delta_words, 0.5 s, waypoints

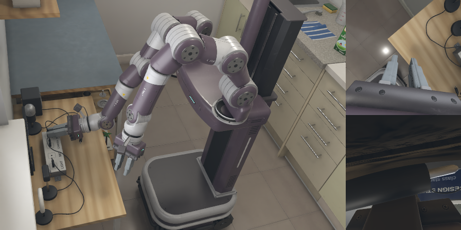R -314 1138 1016, -95 23 -23, 24 1 -97, 10. L -14 1033 791, -15 96 -25, -87 0 49, 27. Base. Camera 1806, 11 69 72, 99 -15 0

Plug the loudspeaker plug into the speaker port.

R left 2 down 2 near 1 tipaway 0 close 10 L left 2 down 1 near 1 tipaway 0 B500500500
